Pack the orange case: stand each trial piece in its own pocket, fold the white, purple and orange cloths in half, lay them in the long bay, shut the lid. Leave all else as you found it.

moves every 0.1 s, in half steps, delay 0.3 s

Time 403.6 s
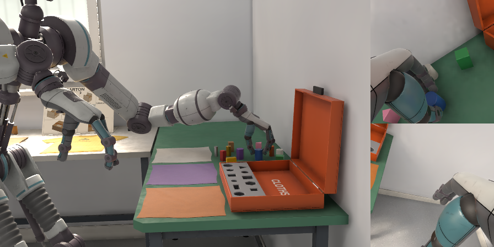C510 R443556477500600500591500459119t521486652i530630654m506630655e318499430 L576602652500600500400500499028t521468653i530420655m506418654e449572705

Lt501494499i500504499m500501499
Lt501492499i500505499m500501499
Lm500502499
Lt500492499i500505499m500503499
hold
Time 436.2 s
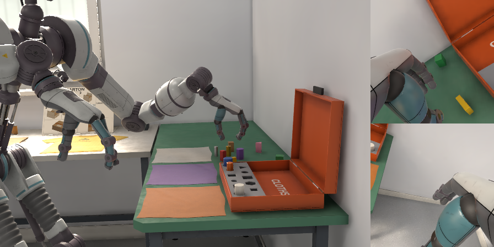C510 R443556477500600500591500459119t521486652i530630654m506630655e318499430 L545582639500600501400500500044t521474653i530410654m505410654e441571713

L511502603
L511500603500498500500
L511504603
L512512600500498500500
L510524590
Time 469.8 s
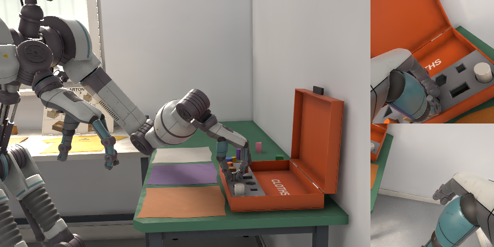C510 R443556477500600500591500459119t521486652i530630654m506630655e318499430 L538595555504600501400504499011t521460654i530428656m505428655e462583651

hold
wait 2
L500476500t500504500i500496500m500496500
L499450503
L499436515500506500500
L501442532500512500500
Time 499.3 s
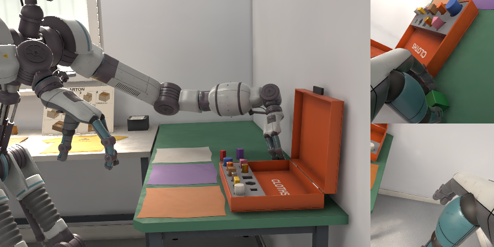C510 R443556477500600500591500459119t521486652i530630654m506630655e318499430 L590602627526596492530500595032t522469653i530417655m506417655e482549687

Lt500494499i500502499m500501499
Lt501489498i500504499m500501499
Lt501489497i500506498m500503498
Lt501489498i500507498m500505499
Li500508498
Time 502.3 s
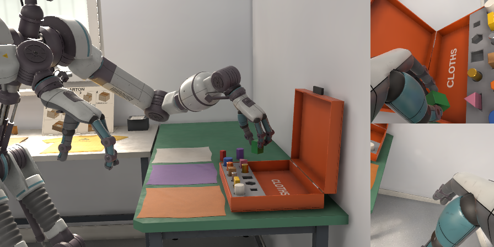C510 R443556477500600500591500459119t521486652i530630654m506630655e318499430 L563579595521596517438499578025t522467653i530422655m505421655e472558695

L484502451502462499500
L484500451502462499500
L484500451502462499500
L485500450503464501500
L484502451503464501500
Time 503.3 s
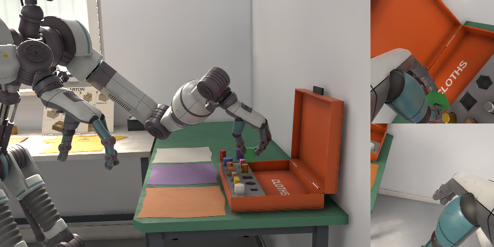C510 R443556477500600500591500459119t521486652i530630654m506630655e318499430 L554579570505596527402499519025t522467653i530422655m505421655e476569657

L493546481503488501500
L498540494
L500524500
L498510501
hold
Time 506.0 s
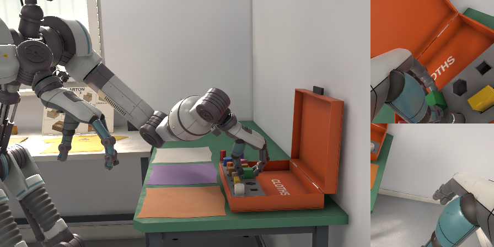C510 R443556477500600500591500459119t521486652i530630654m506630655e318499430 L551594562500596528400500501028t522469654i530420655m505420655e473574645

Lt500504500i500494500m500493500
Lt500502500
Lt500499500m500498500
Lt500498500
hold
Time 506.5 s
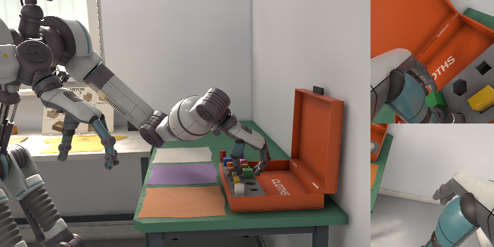C510 R443556477500600500591500459119t521486652i530630654m506630655e318499430 L551594562500596528400500501038t522473654i530415655m505414655e473574645

hold
L500474500t499502500i500497500m501498500
L500448504t499504500i500495500m501496500
L502434527498502501500e518478525
L503444559494506502500
L506462585492508501500
L504488603493510503500
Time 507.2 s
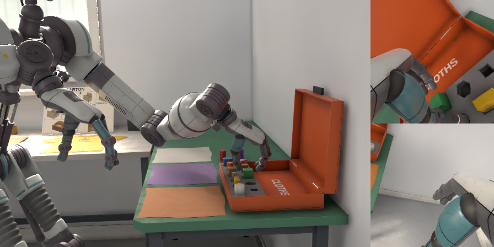C510 R443556477500600500591500459119t521486652i530630654m506630655e318499430 L551589562500596528400500501042t521473654i530411655m506411655e474573644

L505500609493510503500
L506500607490510502500e469498612
L506502607490512502500
L507502609490512502500
L506502607491510504500
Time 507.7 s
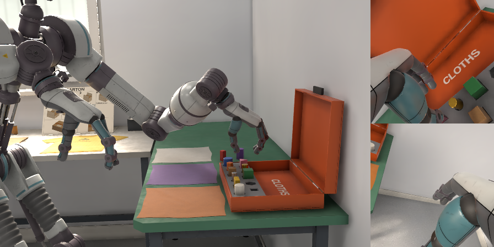C510 R443556477500600500591500459119t521486652i530630654m506630655e318499430 L553581587501598522400499510046t521475654i530409655m506409655e470572672

L506500607491510504500
L506500607492510501500
L506502607492510501500
L506502607490510502500e452466595
L506502607490510502500
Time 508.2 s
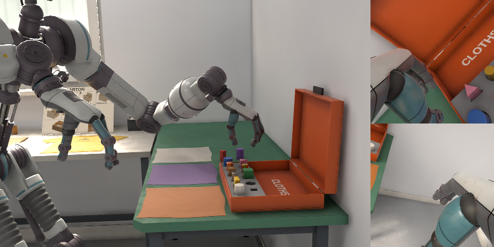C510 R443556477500600500591500459119t521486652i530630654m506630655e318499430 L554581612501599514402498519046t521475654i530409655m506409655e462569694

L506500607490510502500
L506504607490510502500
L506514600492510501500
L503528588493510503500
L503538554
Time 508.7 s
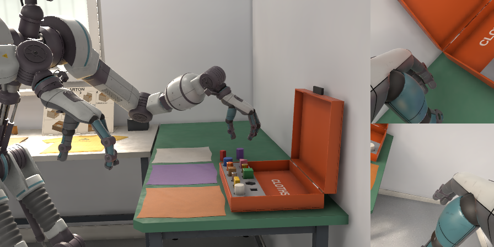C510 R443556477500600500591500459119t521486652i530630654m506630655e318499430 L556582640501600506404499529046t521475654i530409655m506409655e449560718

L503538525498502501500
L500526504
hold
L499500498
hold
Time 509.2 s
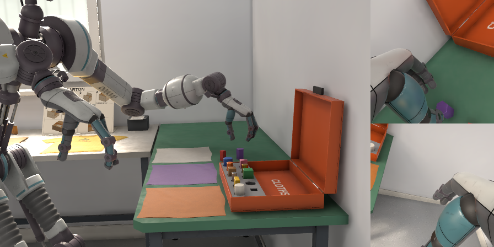C510 R443556477500600500591500459119t521486652i530630654m506630655e318499430 L557590658499600500407500536046t521475654i530409655m506409655e439557729

L500504500
L500516500
L500530500
L500542500
L500550500
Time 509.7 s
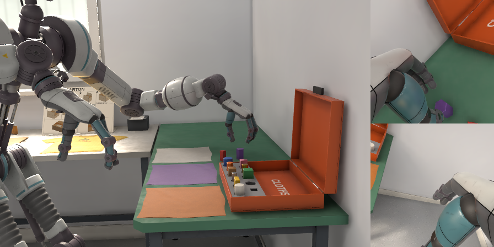C510 R443556477500600500591500459119t521486652i530630654m506630655e318499430 L557590658500600500407500536046t521475654i530409655m506409655e438557728

L500544500
L500528500
L500512500
hold
hold
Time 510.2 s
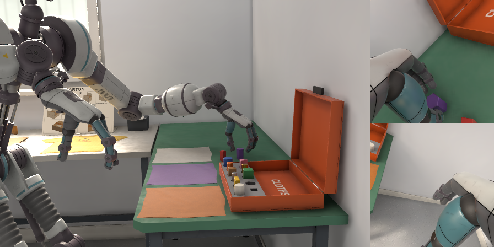C510 R443556477500600500591500459119t521486652i530630654m506630655e318499430 L557601658499600500407499536046t521475654i530409655m506409655e436561727

hold
Lt500494500i500504500m500505500
Lt500492500i500506500m500506500
Li500506500m500506500
Lt500494500i500506500m500507500
Lt500495500i500506500m500507500
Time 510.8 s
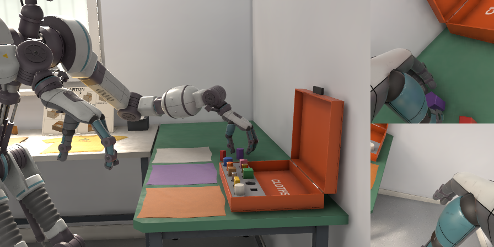C510 R443556477500600500591500459119t521486652i530630654m506630655e318499430 L557602658500600500407500536044t521474654i530410655m506410655e436561726

Lt500495499i500506499m500507499
Lt500500499i500506499m500502499
Lt500497499i500502500m500502499
Lt501492498i499503499m500503499
Lt501487498i499504499m500504499
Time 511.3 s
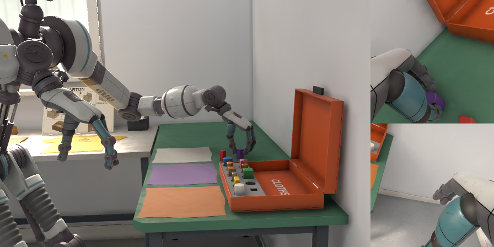C510 R443556477500600500591500459119t521486652i530630654m506630655e318499430 L557602658500600500407500536025t521466654i530419655m506420655e436561726

Lt501490498m500503499
hold
Lt500492498
hold
hold
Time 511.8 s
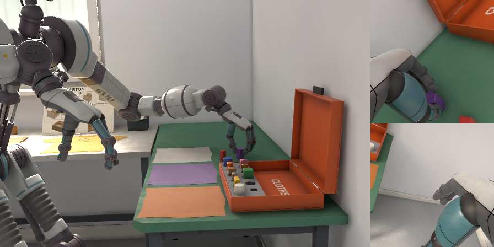C510 R443556477500600500591500459119t521486652i530630654m506630655e318499430 L557602658500600500407500536024t522465653i530420655m506421655e436561726

L500476500
L500448500
L501422497
L500414487
L498428460500496500500
L495452429500492500500
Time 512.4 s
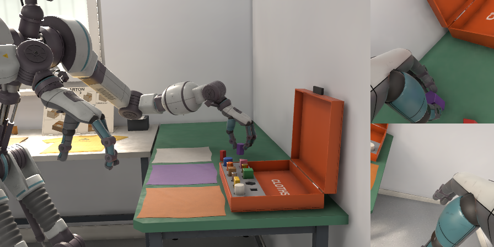C510 R443556477500600500591500459119t521486652i530630654m506630655e318499430 L557595658500600500407500536024t521465653i530420655m506421655e437559727

L496478410500492500500e537528452
L497490405499492498500t500491498i500506498m500504498e538536441
L495498401499492498500t500489497i500507498m500505498
L495498401501490497500
L495496401501492497500
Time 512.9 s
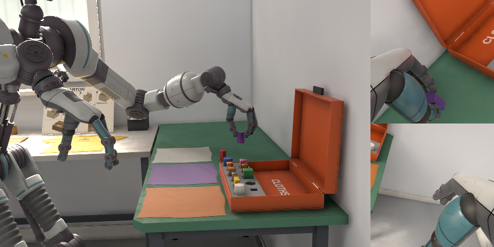C510 R443556477500600500591500459119t521486652i530630654m506630655e318499430 L556581643500600500405500531024t521465653i530420655m506421655e445558723

L493498402499492498500
L493498402499492498500
L495498401499492498500
L496498403499490498500
L494498404499490498500
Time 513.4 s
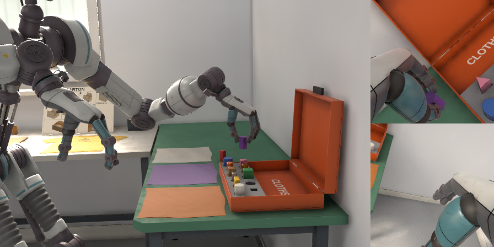C510 R443556477500600500591500459119t521486652i530630654m506630655e318499430 L554581617502600500403502523023t521465653i530420654m506421655e455568705

L494498404501492497500
L495498401501492497500
L495498401499492498500
L493498402499492498500
L494498404499490498500
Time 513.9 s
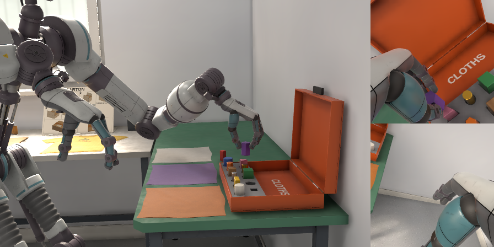C510 R443556477500600500591500459119t521486652i530630654m506630655e318499430 L553580588504600500401504514023t521465653i530420654m506421655e464575678

L493498402499490498500e522500411
L495498401501492497500
L497500405501492497500
L494520417499492498500
L494540434
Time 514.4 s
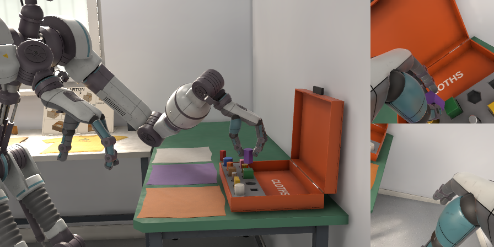C510 R443556477500600500591500459119t521486652i530630654m506630655e318499430 L551580565505600500400505506023t521465653i530420654m506421655e469577659

L497546463499498498500
L500538489
L501524502
L499508503t499492498i500505499m500503499
hold
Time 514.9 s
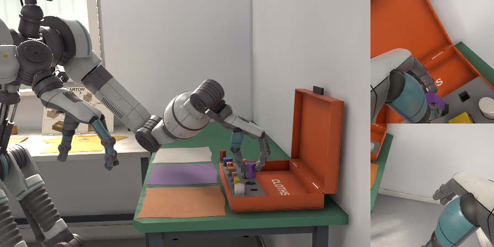C510 R443556477500600500591500459119t521486652i530630654m506630655e318499430 L550587548506600501400506501023t521464653i530420654m506421655e469578642

hold
L500506500
L502512499
L502514499
L500510500e501498504
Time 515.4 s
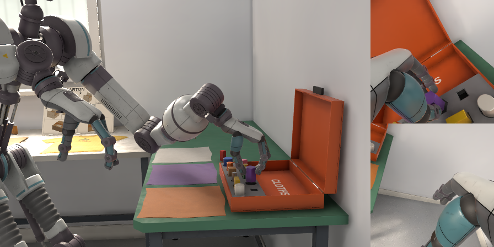C510 R443556477500600500591500459119t521486652i530630654m506630655e318499430 L550589548506600500400506501024t520465653i530420655m505421655e467579642

L500508500
L500508500
L500512500
L500512500
L500508500t501492499
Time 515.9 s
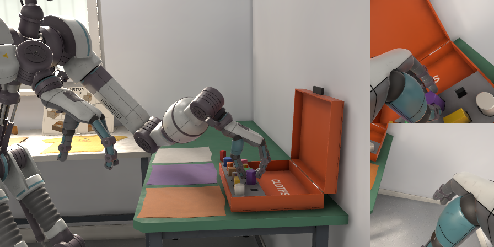C510 R443556477500600500591500459119t521486652i530630654m506630655e318499430 L550592548506600500400506501024t520465653i530420655m505421655e467580643

L500506500
hold
hold
hold
Lt500496499i500502499m500502499
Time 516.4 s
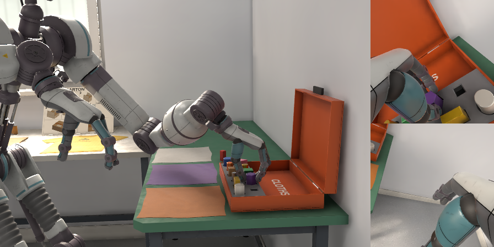C510 R443556477500600500591500459119t521486652i530630654m506630655e318499430 L550595548506600500400506501024t520465654i530421655m505421655e466580643

Lt500500499i500501500m500501500
Lt500501500i500499500m500499500
hold
Lt500501500i500499500m500498500
Li500498500
Lt500504500i500495500m500496500
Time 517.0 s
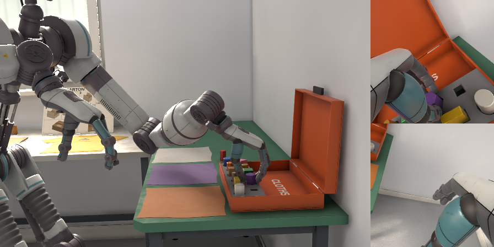C510 R443556477500600500591500459119t521486652i530630654m506630655e318499430 L550595548506600500400506501027t520467653i530420655m505420655e466580643

Li500496500m500496500
Lt501502500i500498500
Lt501500500
Lt501499500
hold
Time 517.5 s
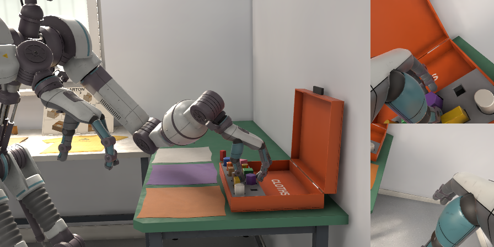C510 R443556477500600500591500459119t521486652i530630654m506630655e318499430 L550595548506600500400506501035t520470654i530415655m505415655e466580643

hold
L500476500
L499452503
L498434518501502502500
L496438540501506502500
L492460565501514502500e508488567
L491486585501522502500
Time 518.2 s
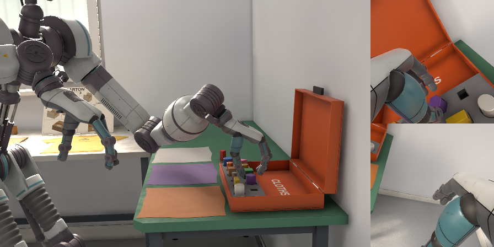C510 R443556477500600500591500459119t521486652i530630654m506630655e318499430 L550588548506600500400506501034t521469653i530415655m505415655e467579643

L490498598501526502500
L489500600501526502500
L488502599501524502500
L488502599501524504500
L488502599500524504500
